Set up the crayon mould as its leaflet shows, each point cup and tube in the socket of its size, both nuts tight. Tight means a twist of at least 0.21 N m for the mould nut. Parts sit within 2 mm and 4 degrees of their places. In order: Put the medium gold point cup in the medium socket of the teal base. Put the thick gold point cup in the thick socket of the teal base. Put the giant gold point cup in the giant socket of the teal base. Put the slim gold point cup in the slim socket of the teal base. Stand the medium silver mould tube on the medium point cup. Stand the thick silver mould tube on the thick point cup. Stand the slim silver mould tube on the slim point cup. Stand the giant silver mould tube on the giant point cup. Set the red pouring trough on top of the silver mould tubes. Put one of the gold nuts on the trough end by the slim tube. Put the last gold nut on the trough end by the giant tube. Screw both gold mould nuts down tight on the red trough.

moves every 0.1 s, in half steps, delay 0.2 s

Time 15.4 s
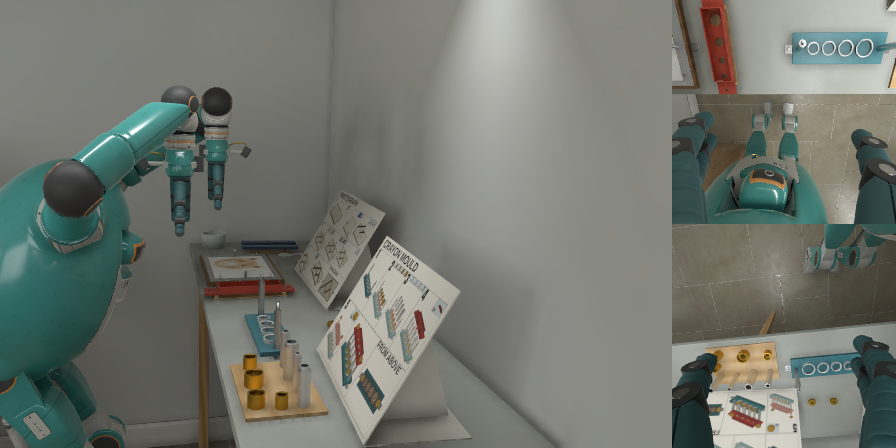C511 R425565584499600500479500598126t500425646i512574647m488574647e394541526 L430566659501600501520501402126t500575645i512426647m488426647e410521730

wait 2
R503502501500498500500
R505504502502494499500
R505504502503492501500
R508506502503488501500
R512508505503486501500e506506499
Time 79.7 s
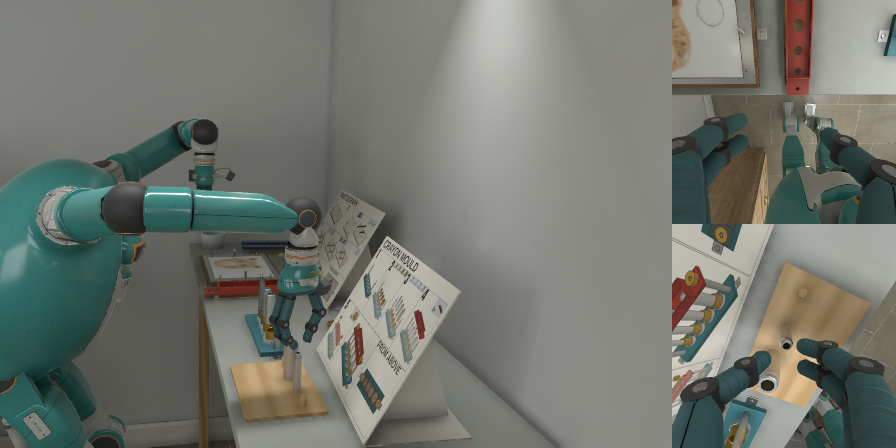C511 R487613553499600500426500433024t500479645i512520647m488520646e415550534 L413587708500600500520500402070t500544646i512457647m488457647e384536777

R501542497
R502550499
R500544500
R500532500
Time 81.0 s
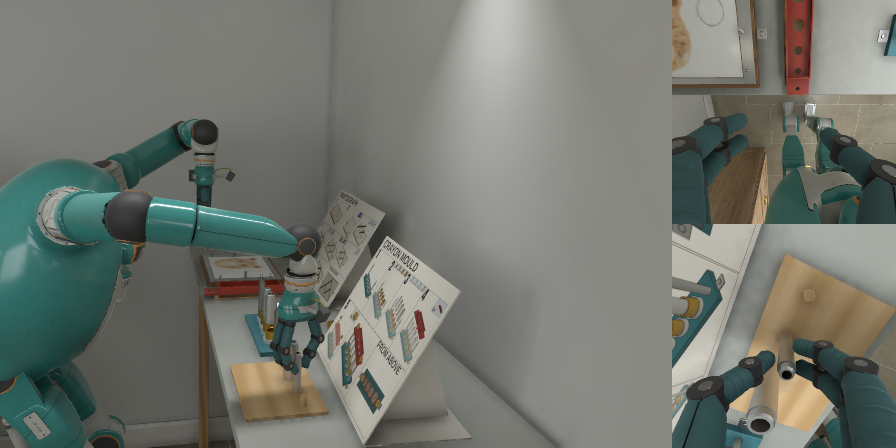C511 R487625553499600500426500433015t500483645i512516647m488516647e416554534 L413587708500600500520500402070t500544646i512457647m488457647e384536777

Rt500502500i500495500m500495500
Rt500502499i500498499m500499499
Rt500506497i500496498m500496498
Rt500511495i500494497m500494497
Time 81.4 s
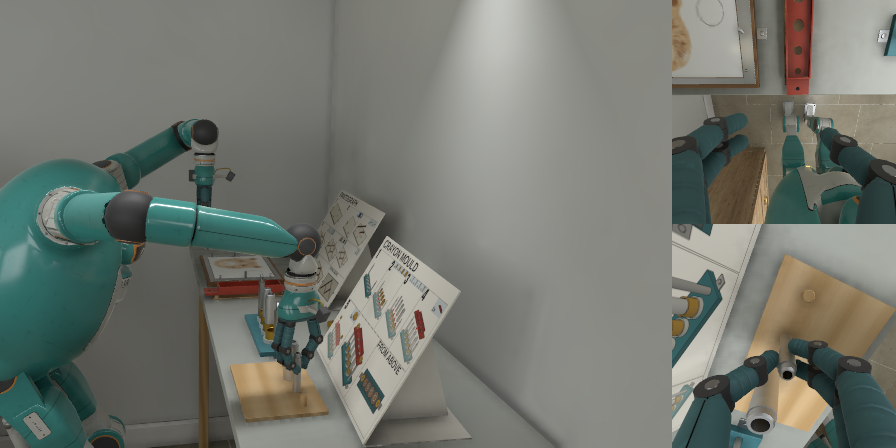C511 R487625553499600500426500433008t500487646i512512647m488512647e416553534 L413587708500600500520500402070t500544646i512457647m488457647e384536777

Rt500511495i500492497m500492497
hold
hold
R500482500
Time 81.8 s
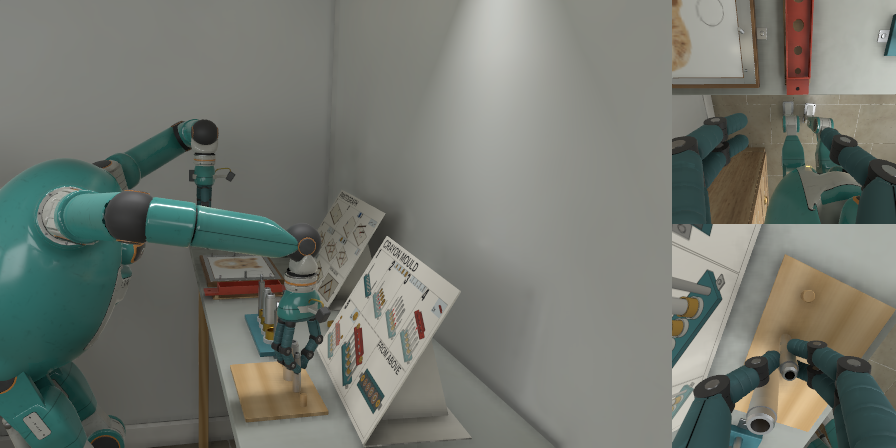C511 R487625553499600500426500433005t500489645i512511647m488511646e416553534 L413587708500600500520500402070t500544646i512457647m488457647e384536777

R501462502i500492496
R500440504
R496426509
R493420520
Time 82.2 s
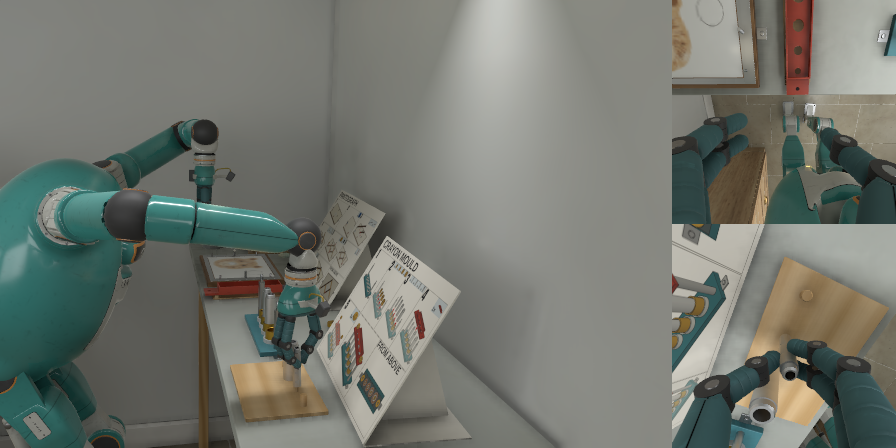C511 R487621553499600500426500433004t500489645i512511646m488510646e416552534 L413587708500600500520500402070t500544646i512457647m488457647e384536777

R490420535
R483424555
R479430573
R476440589
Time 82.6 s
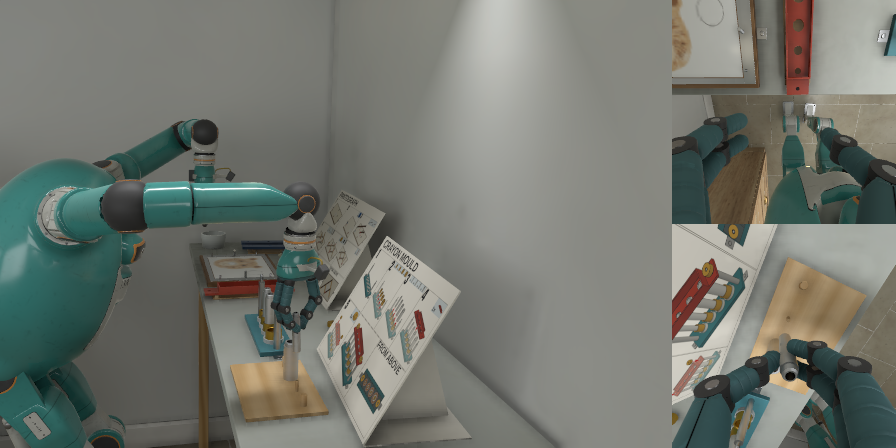C511 R486604557500600500426500433004t500489645i512511646m488510646e415548534 L413587708500600500520500402070t500544646i512457647m488457647e384536777

R473452600e522484522
R469462609e524480528
R467468614
R468476619
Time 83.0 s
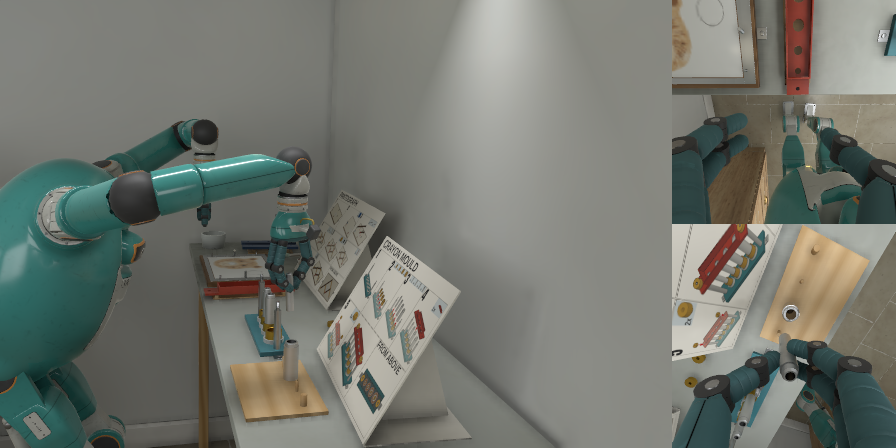C511 R481591576500600500426500433004t500489645i512511646m488510646e418545537 L413587708500600500520500402070t500544646i512457647m488457647e384536777

R467482621
R466490620
R467498617
R467508614e541494562
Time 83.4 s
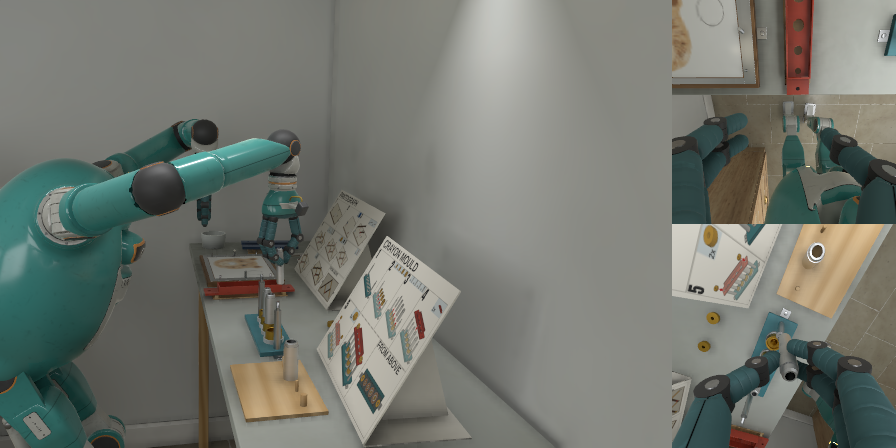C511 R474585602500600500426500433004t500489645i512511646m488510646e426542546 L413587708500600500520500402070t500544646i512457647m488457647e384536777

R470518611e539494565
R471530601
R475544591
R480560575
